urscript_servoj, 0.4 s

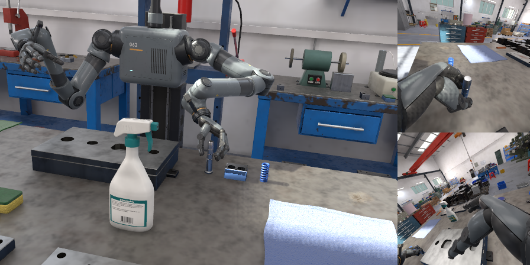R joints 18 22 21 127 72 -81 48, 544 -198 304, 7 92 -40, 99 -2 13, 96, tips 17 -13 122, 29 106 124, 6 107 125, -18 107 121. L joints 12 71 -20 120 -164 86 -40, 555 367 67, 68 -4 -73, -6 -100 0, 33, tips 17 -23 123, 26 -71 124, 6 -73 125, -15 -71 121. Torso joints 612. Camera 1635 534 507, -93 -18 -32, -21 98 7
servoj([0.3192, 0.3829, 0.3602, 2.2248, 1.2538, -1.4207, 0.8384]) # right
rq_move(0) # right
set_thumb([0.017, -0.013, 0.122]) # right
set_index([0.029, 0.106, 0.124]) # right
set_middle([0.006, 0.107, 0.125]) # right
set_ring([-0.018, 0.107, 0.121]) # right
servoj([0.2144, 1.2328, -0.3436, 2.0901, -2.8540, 1.4986, -0.6953]) # left
rq_move(168) # left
set_thumb([0.017, -0.023, 0.123]) # left
set_index([0.026, -0.071, 0.124]) # left
set_middle([0.006, -0.073, 0.125]) # left
set_ring([-0.015, -0.071, 0.121]) # left
set_torso([0.612])

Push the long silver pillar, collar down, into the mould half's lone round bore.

servoj([0.2172, 1.2430, -0.3451, 2.0931, -2.8448, 1.4979, -0.6902]) # left
rq_move(184) # left
set_thumb([0.017, -0.028, 0.123]) # left
set_index([0.026, -0.067, 0.124]) # left
set_middle([0.006, -0.071, 0.124]) # left
set_ring([-0.015, -0.067, 0.121]) # left
